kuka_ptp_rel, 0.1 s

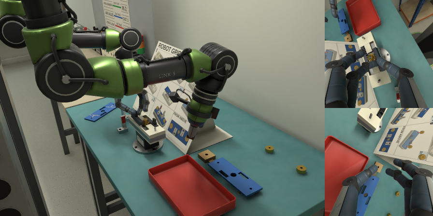R joints -2 -4 93 3 -109 -50, 408 -130 131, 10 54 -84, 67 59 46, 26, tips 0 -11 146, 12 41 147, -12 22 146. L joints -13 -19 104 21 -111 -17, 282 61 131, 9 -56 -83, -90 30 -31, 12, tips 0 4 143, 12 -40 147, -12 -11 147. Torso joints 831. Base. Camera 88 -821 584, 28 85 -45, 93 -35 -7

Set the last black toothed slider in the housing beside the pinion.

L: PTP_REL {A1 0.72, A2 -0.24, A3 -0.23, A4 0.18, A5 0.90, A6 -1.29}
L: GRIP(0.0)
